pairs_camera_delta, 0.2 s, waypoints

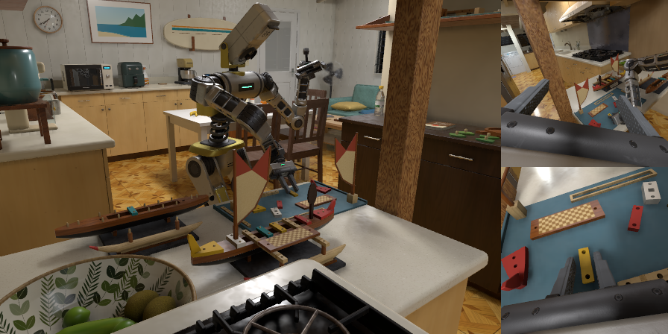R 164 89 1430, 38 79 -48, -88 14 -46, 30. L 282 -435 1645, 0 36 -93, -92 36 14, 110. Base. Camera 1276, 0 -96 -29

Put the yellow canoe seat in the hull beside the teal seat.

R: position x=+1 y=+2 z=-1 rotation rx=+0.1 ry=+0.0 rz=+0.0 | L: position x=+0 y=+0 z=+0 | base forward=+0 left=+0 turn_left=+0.0
